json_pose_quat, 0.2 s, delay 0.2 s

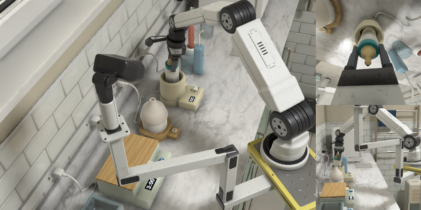R 657 120 179, 4 17 -99, 98 -21 0, 48. Camera -461 570 1164, 67 -23 -71, -38 -92 -7
{"arm": {"position": [0.657, 0.120, 0.179], "rotation": [0.053, -0.776, -0.624, -0.068], "gripper": 0.048}}

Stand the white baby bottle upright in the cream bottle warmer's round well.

{"arm": {"position": [0.657, 0.120, 0.158], "rotation": [0.052, -0.776, -0.625, -0.068], "gripper": 0.039}}
